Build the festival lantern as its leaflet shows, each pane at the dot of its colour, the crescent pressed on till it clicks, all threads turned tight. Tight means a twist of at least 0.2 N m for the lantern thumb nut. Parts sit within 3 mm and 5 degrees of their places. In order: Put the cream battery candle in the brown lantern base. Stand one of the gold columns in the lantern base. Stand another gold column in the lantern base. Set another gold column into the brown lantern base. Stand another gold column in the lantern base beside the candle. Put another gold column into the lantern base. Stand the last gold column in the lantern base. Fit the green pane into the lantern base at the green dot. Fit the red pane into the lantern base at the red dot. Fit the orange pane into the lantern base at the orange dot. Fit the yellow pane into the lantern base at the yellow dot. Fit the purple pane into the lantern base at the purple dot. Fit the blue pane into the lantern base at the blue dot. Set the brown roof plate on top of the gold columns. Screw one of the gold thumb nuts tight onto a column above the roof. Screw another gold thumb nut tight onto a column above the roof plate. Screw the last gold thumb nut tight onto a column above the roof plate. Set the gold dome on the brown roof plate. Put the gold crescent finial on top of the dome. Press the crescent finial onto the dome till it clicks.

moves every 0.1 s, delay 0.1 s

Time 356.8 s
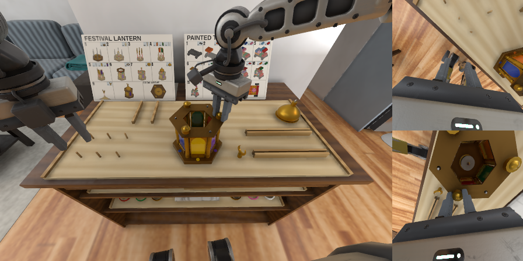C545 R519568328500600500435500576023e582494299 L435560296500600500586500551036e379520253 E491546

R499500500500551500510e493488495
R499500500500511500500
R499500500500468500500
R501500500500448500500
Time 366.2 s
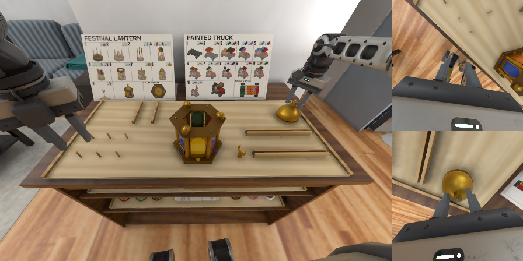C545 R601586369500600500434500575039e600520298 L435560296500600500586500551036e379520253 E491546

R500500500500500500500
hold
hold
R500500500500500500492
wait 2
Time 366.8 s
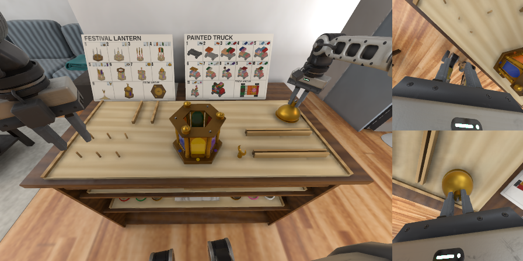C545 R601586369500600500434500576017e600520297 L435560296500600500586500551036e379520253 E491546

R499488500
R496475499
R486464494e503479494
R474461489
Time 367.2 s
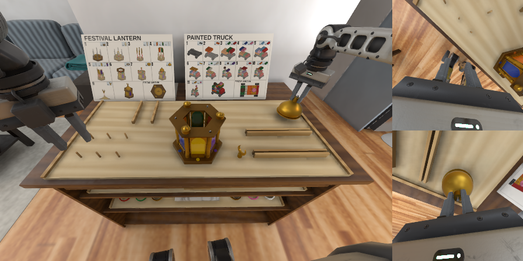C545 R599579369501600500434500575017e600518297 L435560296500600500586500551036e379520253 E491546

R463467485
R456476482
R453480481
R453481480
